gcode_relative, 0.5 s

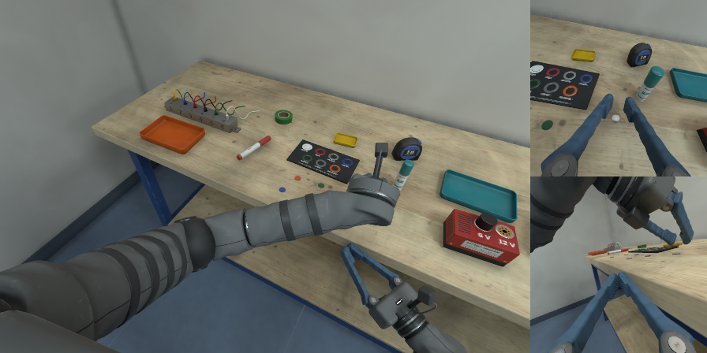R 468 -56 -18, 62 78 10, 78 -62 0, 0. L 651 -90 42, 81 -15 -57, -18 -98 0, 22. Camera 96 25 577, 66 22 -72, 32 -95 0

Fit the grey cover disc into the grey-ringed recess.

T1 G91 G1 X0.0 Y0.1 Z0.0
T2 G91 G1 X4.9 Y-0.6 Z-20.5 A0.0 B0.0 C0.0 S0.0
